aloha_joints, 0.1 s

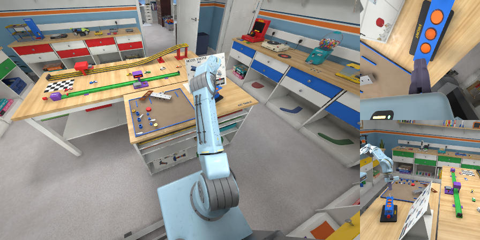R joints 12 60 -41 51 -125 -68 16, 712 -359 185, 26 -24 -94, -66 -75 0, 0. Torso joints 473. Base. Camera 14 155 699, 62 -24 -75, -36 -93 0
[0.216, 1.054, -0.721, 0.897, -2.177, -1.183, 0.272, 0.00, 0.473, 0.000, 0.000, 0.000]

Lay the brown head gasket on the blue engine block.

[0.212, 1.051, -0.723, 0.903, -2.179, -1.179, 0.270, 0.00, 0.473, 0.000, 0.041, 0.000]
